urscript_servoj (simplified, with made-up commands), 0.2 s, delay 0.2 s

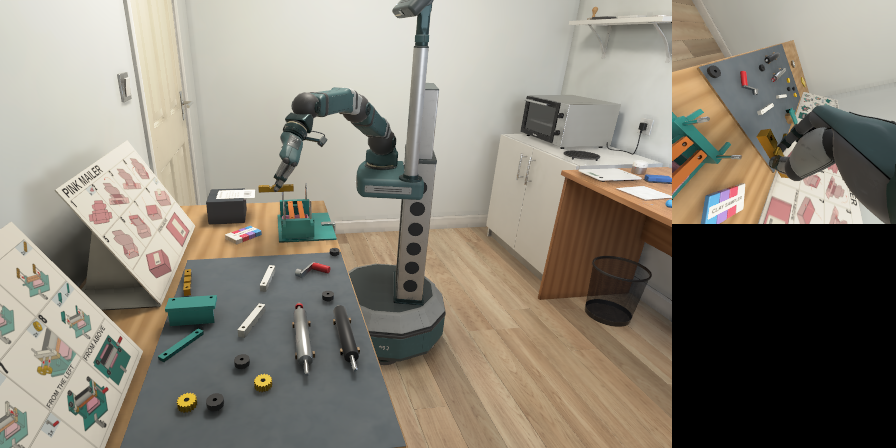R joints -72 54 34 45 -40, 320 752 167, 45 13 -88, -21 98 4, 1, tips 16 36 124, 17 58 125, 7 45 63. Torso joints 470. Base. Camera 35 1822 527, 11 -91 -39, -99 -12 1
servoj([-1.2513, 0.9346, 0.6018, 0.7855, -0.6938])
rq_move(253)
set_thumb([0.016, 0.036, 0.124])
set_index([0.017, 0.058, 0.125])
set_middle([0.007, 0.045, 0.063])
set_torso([0.470])
set_base([0.000, 0.000, 0.0000])

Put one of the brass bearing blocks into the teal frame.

servoj([-1.2502, 0.9268, 0.6152, 0.7790, -0.6941])
rq_move(255)
set_thumb([0.020, 0.062, 0.112])
set_index([0.021, 0.032, 0.113])
set_base([0.007, 0.000, 0.0701])
